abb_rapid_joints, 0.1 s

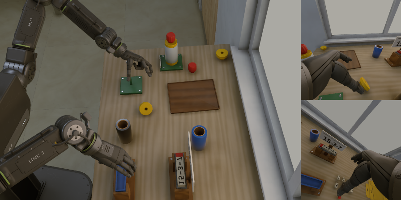R joints 137 32 -117 96 97 -68 61, 556 -114 306, 0 0 -100, 100 0 0, 81, tips 13 -10 103, 18 89 104, 3 90 105, -11 90 102, -24 88 86. L joints -5 128 -20 119 124 0 47, 494 356 163, 28 -58 -77, -90 -43 0, 79, tips 12 7 104, 20 -82 106, 5 -86 105, -8 -34 54, -18 -34 48. Torso joints 621. Base. Camera 827 -567 1239, -19 59 -78, 97 22 -7
T_ROB_R: MoveAbsJ [137.4,31.6,-117.4,95.7,97.1,-67.5,60.6], vmax, fine, tool0;
T_ROB_R: g_MoveTo 80.6;
T_ROB_R: Set_thumb [12.5,-10.4,103.3];
T_ROB_R: Set_index [17.7,89.0,104.3];
T_ROB_R: Set_middle [3.3,89.6,105.3];
T_ROB_R: Set_ring [-10.5,89.9,102.2];
T_ROB_R: Set_little [-23.7,87.8,85.8];
T_ROB_L: MoveAbsJ [-5.2,127.9,-20.2,119.3,124.2,0.1,47.0], vmax, fine, tool0;
T_ROB_L: g_MoveTo 79.0;
T_ROB_L: Set_thumb [12.4,7.2,104.3];
T_ROB_L: Set_index [19.7,-82.4,106.4];
T_ROB_L: Set_middle [5.3,-86.4,105.1];
T_ROB_L: Set_ring [-8.0,-34.3,54.3];
T_ROB_L: Set_little [-18.1,-33.6,48.2];
Set_torso [621.2];
Set_base [0.0,0.0,0.0];

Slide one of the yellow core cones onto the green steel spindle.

T_ROB_R: MoveAbsJ [137.4,31.6,-117.4,95.8,97.1,-67.6,60.6], vmax, fine, tool0;
T_ROB_L: MoveAbsJ [-26.5,134.3,-12.1,121.1,135.5,22.2,45.7], vmax, fine, tool0;
T_ROB_L: g_MoveTo 79.8;
T_ROB_L: Set_thumb [12.5,7.3,104.2];
T_ROB_L: Set_index [20.0,-86.5,104.9];
T_ROB_L: Set_middle [5.2,-85.8,105.2];
T_ROB_L: Set_ring [-8.1,-34.3,55.1];
T_ROB_L: Set_little [-18.1,-33.6,48.9];
Set_base [0.1,0.2,0.0];
